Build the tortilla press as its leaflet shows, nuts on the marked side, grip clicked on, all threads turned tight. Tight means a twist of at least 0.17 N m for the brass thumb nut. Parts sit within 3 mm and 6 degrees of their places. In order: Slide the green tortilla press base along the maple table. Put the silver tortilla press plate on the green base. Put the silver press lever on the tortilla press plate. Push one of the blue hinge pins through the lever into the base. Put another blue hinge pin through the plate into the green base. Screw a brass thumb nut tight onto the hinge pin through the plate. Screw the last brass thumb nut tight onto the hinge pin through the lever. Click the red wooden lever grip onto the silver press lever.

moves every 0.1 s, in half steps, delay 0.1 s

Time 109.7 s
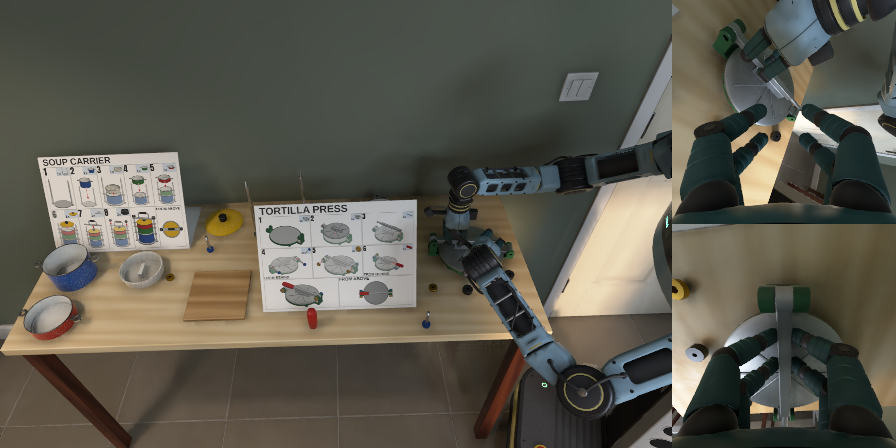C546 R582757483501600500507500600008t519488630i519512630m481512631r481488631e657707493 L592733453527562573563431535035t519526631i519474631m481474631r481526631e613709346

Rt500496500i500504500m500504500r500496500
Rt500492500i500509500m500510500r500491500
Rt500490501i500510500m500511500r500490500
Rt500493501i500507500m500507500r500492500
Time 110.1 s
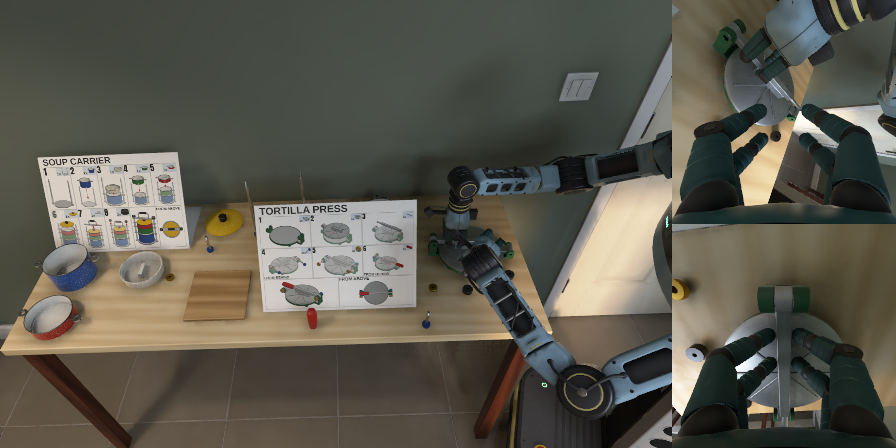C546 R582757483501600500507500600020t519482630i519518631m481518631r481482631e657707493 L592733453527562573563431535035t519526631i519474631m481474631r481526631e613709346

Rr500497500
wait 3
R502496500
R502494500
R502490500e495490505
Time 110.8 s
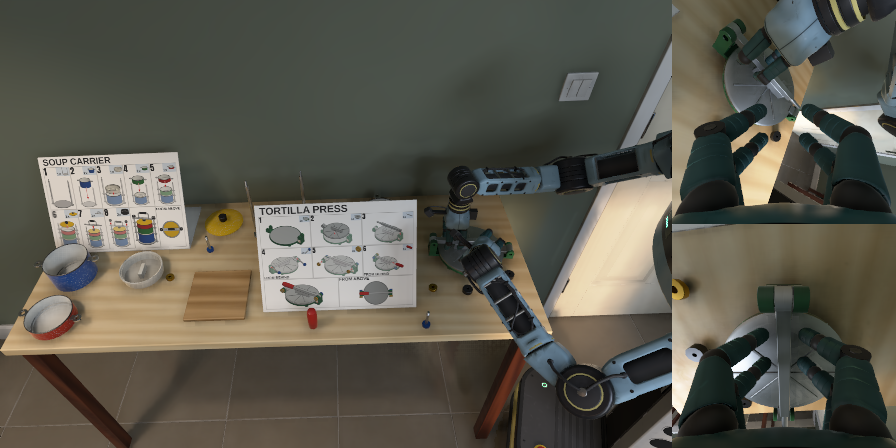C546 R582757483501600500507500600030t519477631i519523631m481523631r481477631e657707493 L592733453527562573563431535035t519526631i519474631m481474631r481526631e613709346

R502482500
R502472500
R502462500
R504452499
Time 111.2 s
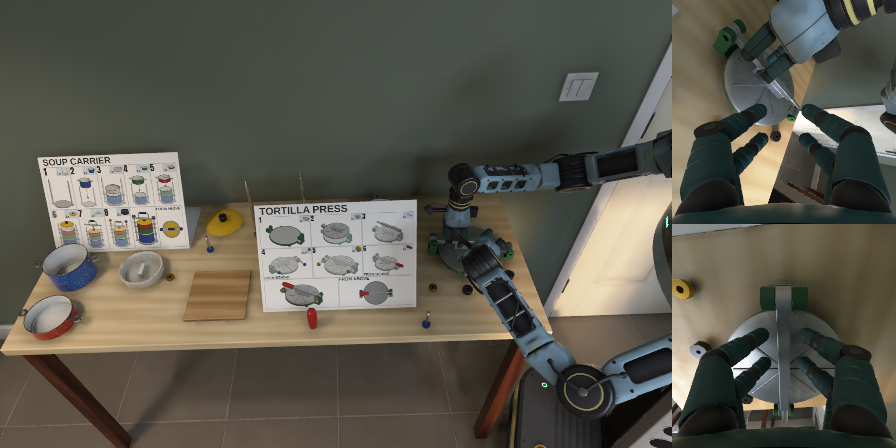C546 R582754483501600500507500600030t519477631i519523631m481523631r481477631e657706494 L592733453527562573563431535035t519526631i519474631m481474631r481526631e613709346

R504452499
R502458500
R502470500
hold
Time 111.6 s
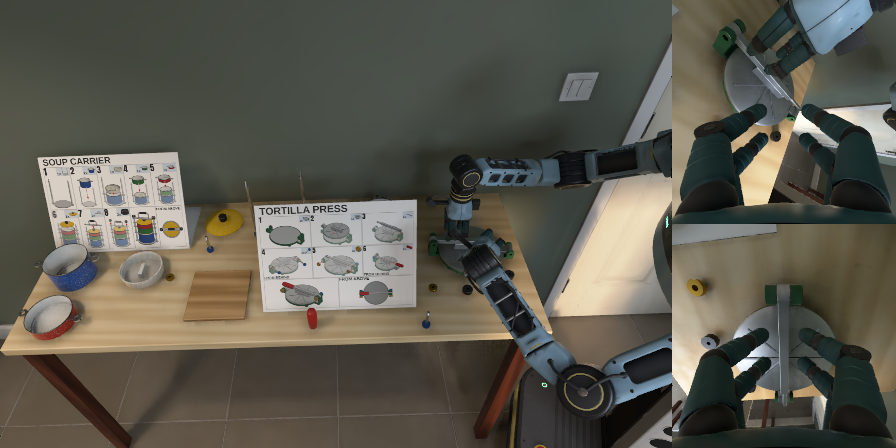C546 R582747483501600500507500600030t519477631i519523631m481523631r481477631e656705495 L592733453527562573563431535035t519526631i519474631m481474631r481526631e613709346

hold
hold
hold
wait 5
R500500486497496505500t500502499i500498499m500497499r500503499 L498496486
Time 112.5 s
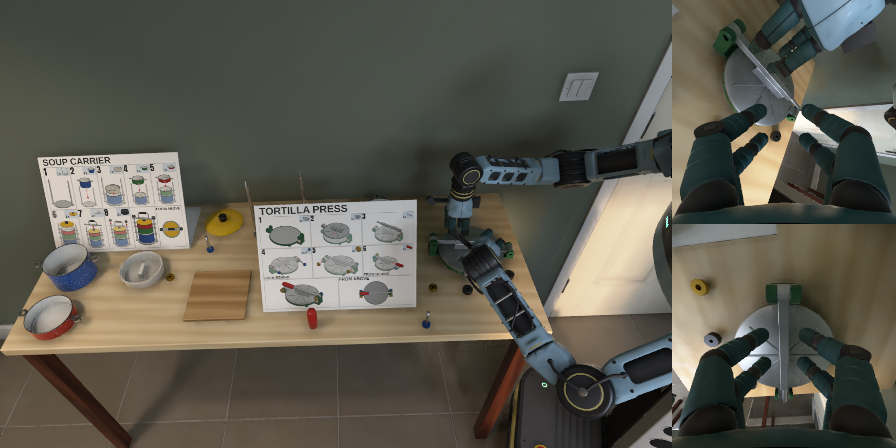C546 R582746483501600500507500600030t519477631i519523631m481523631r481477631e656704495 L592733453527562573563431535035t519526631i519474631m481474631r481526631e613709346

R494502468494490511500t500508498i500488497m500487496r500513496 L490494467
R484506434488480524500t500503499i500497499m500495499r500504499 L478488433
R477512403484468537500t500509498i500487497m500486496r500513496 L466482398
R468516367478458551500t500500501i500500501m500499501r500500501 L454474364
